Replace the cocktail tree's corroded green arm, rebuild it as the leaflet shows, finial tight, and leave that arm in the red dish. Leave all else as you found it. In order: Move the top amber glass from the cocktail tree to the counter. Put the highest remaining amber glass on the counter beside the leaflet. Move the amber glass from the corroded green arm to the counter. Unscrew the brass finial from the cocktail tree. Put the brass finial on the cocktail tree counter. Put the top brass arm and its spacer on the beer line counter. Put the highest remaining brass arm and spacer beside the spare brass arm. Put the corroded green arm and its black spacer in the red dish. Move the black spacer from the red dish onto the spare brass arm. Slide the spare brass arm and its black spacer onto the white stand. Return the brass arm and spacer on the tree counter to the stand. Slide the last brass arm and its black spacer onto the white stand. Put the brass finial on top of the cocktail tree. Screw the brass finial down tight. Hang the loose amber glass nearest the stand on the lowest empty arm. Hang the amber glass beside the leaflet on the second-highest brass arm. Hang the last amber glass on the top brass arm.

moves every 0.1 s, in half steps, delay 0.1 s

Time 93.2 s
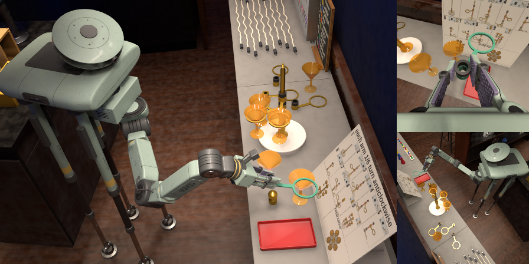C544 R516782465572564525533500405029e412806478

R489592458500484500500
R491592457500484500500
R489592458498486501500
R491586464497486500500
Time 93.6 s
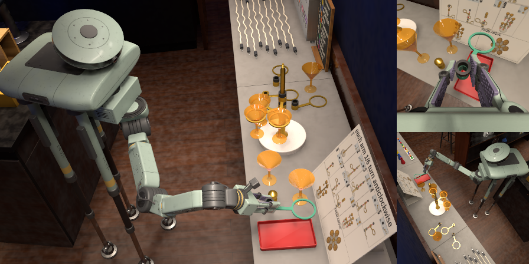C544 R514804456569564534544500410029e412815480

R493578470499488498500
R496558481500494500500
R497540490500498500500
R498518497
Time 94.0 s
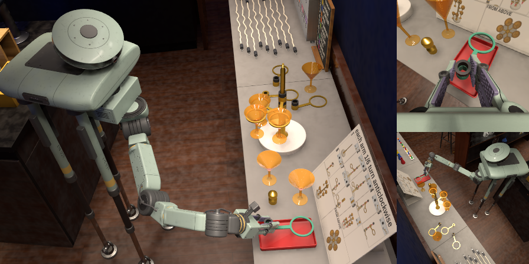C544 R513819450566564539551500414029e412819481

hold
hold
R500498500
R500500500
R496510501
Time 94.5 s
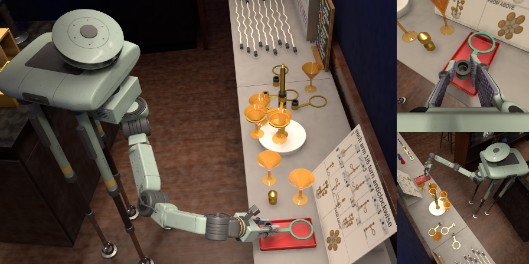C544 R513821450566564539551500414029e411820481

R491520501
R493526500
R497528500
R500522500
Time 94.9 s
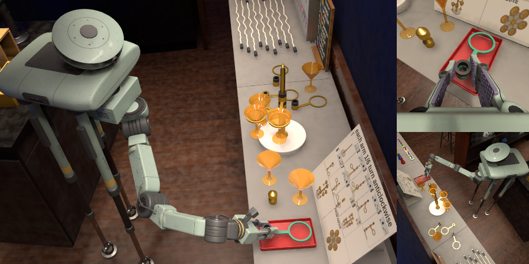C544 R512826450566564539551500414029e410824481

R500518500
hold
R499502498
hold
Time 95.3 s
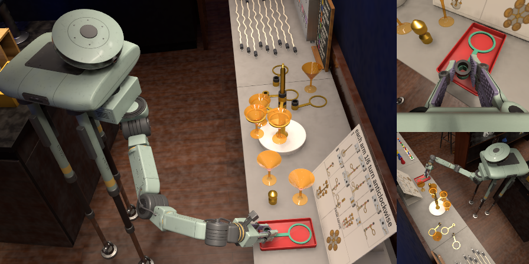C544 R512828450566564539551499414029e409825482

hold
R500500500501500502512
hold
hold
hold
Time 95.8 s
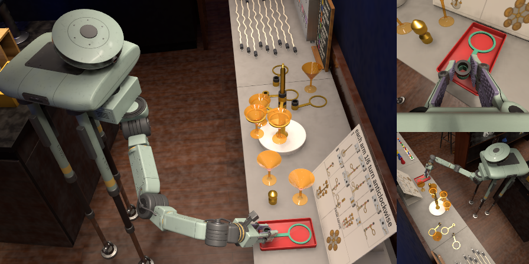C544 R512828450566564539551500414036e410825482

R500498500
R500482500
R500464500498500501500
R500448500495500506500
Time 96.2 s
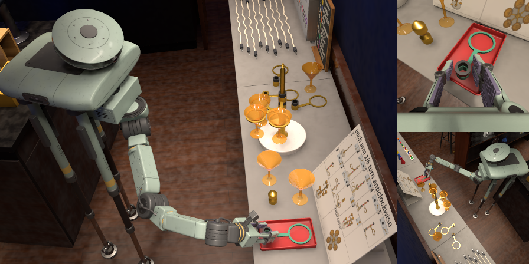C544 R512826450566564539551500414041e410822481

R501444502492500513500
R501460502488500521500
R501482502484500526500e529448499
R500494500484500529500
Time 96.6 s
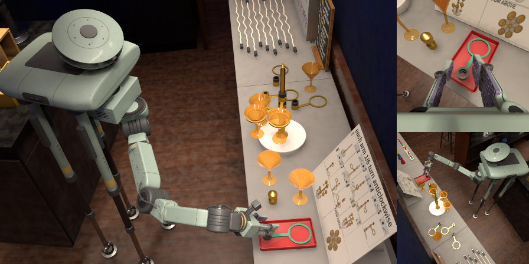C544 R512816450557575534551500414041e415810480

R500498500482500530500
R500498500482500530500
R501498502482500530500
R500498500482500530500
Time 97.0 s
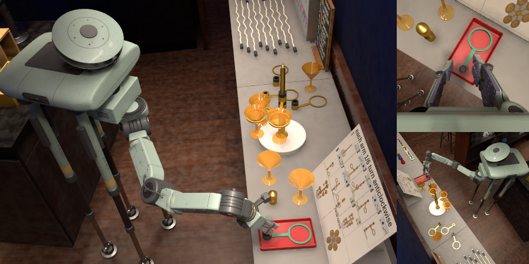C544 R512815450539589523551501414041e422799481

R500498500481500529500e531444512
R500496500483500527500
R499496498484500529500e538452525
R502498499484500529500
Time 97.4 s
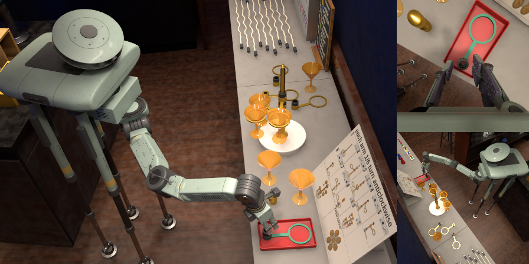C544 R512815450518598511551500414041e429788485

R500498500484500526500e537460527
R500496500489500518500
R499496498493500510500
R500500500496500505500
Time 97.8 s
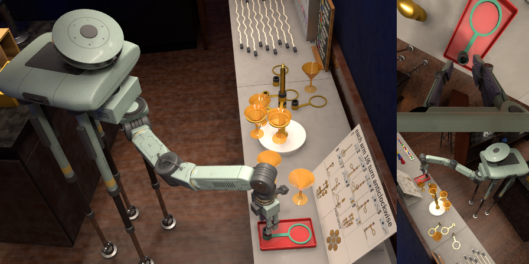C544 R512814450501600502551501414041e436782490

hold
hold
hold
R500514500500500500507
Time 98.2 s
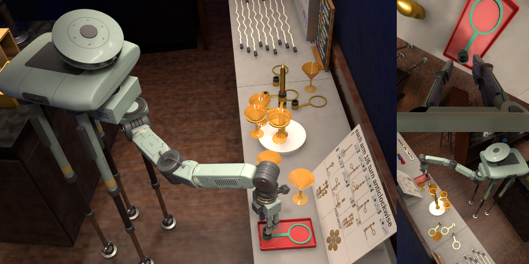C544 R512814450500600500551500414041e436782490

R500528500e484508492
R500540500
R499542498
R500536500
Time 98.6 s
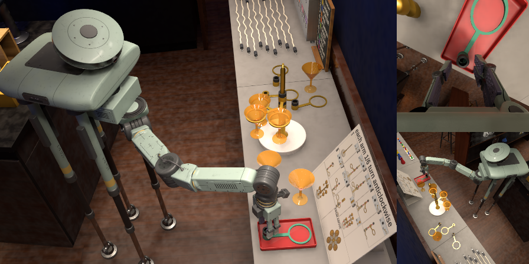C544 R512823450500600500551500414048e434785488

R500524500
R498514501
hold
hold
